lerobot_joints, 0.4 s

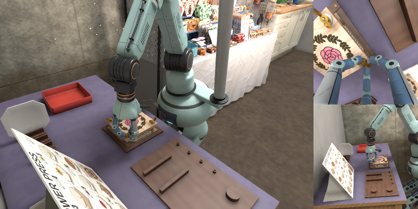R joints -23 11 112 -7 46 2, 384 162 65, 0 0 -100, 91 41 0, 20, tips 0 -19 147, 15 9 146, -13 11 146. Torso joints 149. Base. Camera 690 650 560, -56 -62 -54, -75 66 1
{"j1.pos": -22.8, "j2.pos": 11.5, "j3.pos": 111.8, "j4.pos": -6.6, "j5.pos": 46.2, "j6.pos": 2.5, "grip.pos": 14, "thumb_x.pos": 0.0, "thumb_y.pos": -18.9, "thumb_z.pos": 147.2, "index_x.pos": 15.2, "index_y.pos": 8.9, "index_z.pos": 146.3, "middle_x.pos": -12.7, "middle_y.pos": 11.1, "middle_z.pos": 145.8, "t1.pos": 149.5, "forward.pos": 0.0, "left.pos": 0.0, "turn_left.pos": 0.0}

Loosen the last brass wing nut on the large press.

{"j1.pos": -23.2, "j2.pos": 10.5, "j3.pos": 113.3, "j4.pos": -7.0, "j5.pos": 45.8, "j6.pos": -49.1, "grip.pos": 3, "thumb_x.pos": 0.0, "thumb_y.pos": -15.9, "thumb_z.pos": 146.2, "index_x.pos": 15.4, "index_y.pos": 9.2, "index_z.pos": 146.4, "middle_x.pos": -8.7, "middle_y.pos": 6.1, "middle_z.pos": 143.8, "t1.pos": 149.4, "forward.pos": -0.2, "left.pos": 0.1, "turn_left.pos": 0.0}
